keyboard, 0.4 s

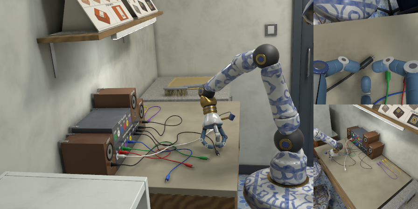R 199 662 1412, 6 84 -54, -81 -27 -51, 24, tips 0 -20 133, 17 10 132, -17 10 133. Base. Camera 687, -3 30 95, 100 8 0

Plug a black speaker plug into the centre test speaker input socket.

> f15 s2
